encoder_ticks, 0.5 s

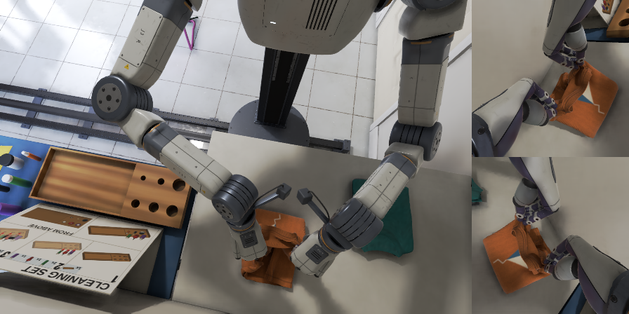R joints 65 24 -79 90 49 -66 38, 579 -15 153, -11 -6 -99, 86 49 -13, 0, tips 14 42 125, 21 54 126, 4 54 125, -13 47 122, -28 49 109. L joints 37 21 -35 95 35 -83 6, 582 111 154, -11 6 -99, -86 50 13, 0, tips 15 -39 124, 21 -51 126, 3 -48 124, -13 -47 122, -28 -49 109. Torso joints 780. Base. Camera 600 -39 893, -29 -8 -95, -19 98 -2
2784,2323,1149,3071,2610,1302,2476,0,14,42,125,21,54,126,4,54,125,-13,47,122,-28,49,109,2463,2288,1653,3126,2450,1101,2122,0,15,-39,124,21,-51,126,3,-48,124,-13,-47,122,-28,-49,109,780,0,0,2048

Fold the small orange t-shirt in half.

2777,2242,1148,2865,2657,1357,2361,0,20,79,104,19,32,116,5,44,120,-13,48,122,-28,50,109,2517,2235,1632,2931,2449,1172,2052,0,20,-74,105,19,-29,115,5,-41,120,-13,-48,122,-28,-49,109,780,0,0,2048
